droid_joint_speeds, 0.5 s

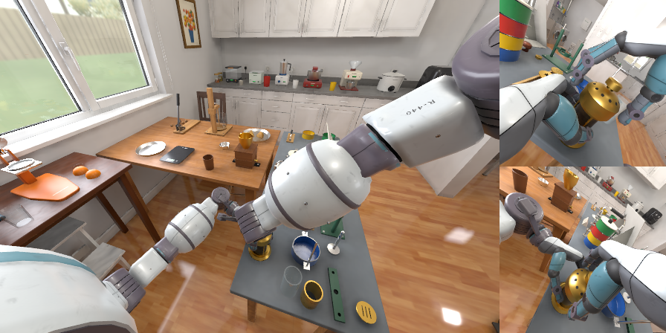R joints 135 -8 -132 116 52 -61 134, 532 199 125, 0 0 -100, 99 12 0, 101, tips 21 -3 153, 30 118 154, 5 119 155. L joints 29 31 -5 91 101 -88 -10, 533 197 51, -60 -68 -42, -75 66 0, 49, tips 22 -21 153, 30 -90 154, 6 -91 155. Torso joints 482. Base. Camera 189 44 701, 70 41 -59, 51 -86 0

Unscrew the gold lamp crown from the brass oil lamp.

[-0.79, 0.15, 0.70, -0.41, 0.36, -1.37, 0.56, 0.18, 0.000, 0.004, 0.000, 0.000, -0.008, 0.000, 0.000, -0.006, 0.000, -0.01, 0.00, 0.00, 0.00, 0.00, 0.00, 0.00, 0.71, 0.000, 0.000, 0.000, 0.000, 0.000, 0.000, 0.000, 0.000, 0.000, 0.002, 0.000, 0.000, 0.000]
